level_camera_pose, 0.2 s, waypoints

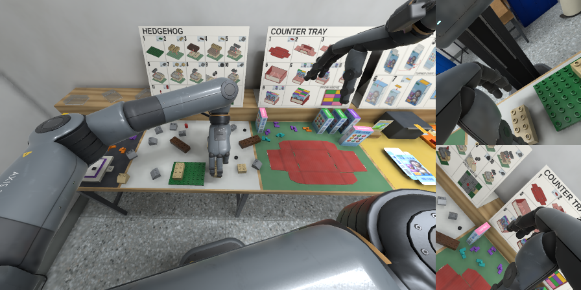R 280 193 355, 0 100 0, -25 0 97, 96, tips 17 -13 122, 29 106 123, 6 107 125, -18 107 121. L -9 429 280, -1 100 0, -5 0 100, 81, tips 16 2 123, 28 -95 125, 6 -95 125, -13 -41 66. Head -14 51. Camera 498, 0 77 63, 100 0 0
R570548339500600500475500597096t500500500i500500500m500500500r500500500 L498607320499600500495500600081t500500500i500500500m500500500r500500500 E500500

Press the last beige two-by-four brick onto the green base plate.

L501609320500600501507499600081t500499500
